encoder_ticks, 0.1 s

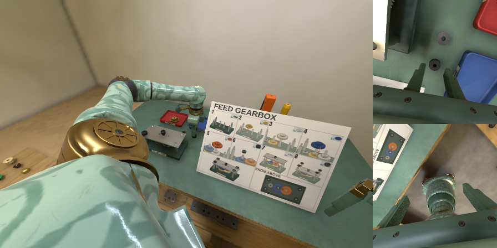R joints 123 18 -96 107 -101 102 -126, 411 -26 249, 0 0 -100, 0 -100 0, 110. L joints 63 83 -67 93 111 -91 -8, 421 528 45, 0 1 -100, 72 70 0, 38. Torso joints 277. Base. Head 62 39. Camera 131 76 524, 37 69 -63, 88 -47 0
3449,2256,951,3262,904,3214,618,110,2767,2990,1280,3110,3316,1010,1952,38,277,0,0,2048,2753,2489

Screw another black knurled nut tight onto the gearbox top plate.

3449,2256,951,3262,904,3214,618,110,2762,2989,1278,3108,3310,1019,1946,38,277,0,0,2048,2753,2489
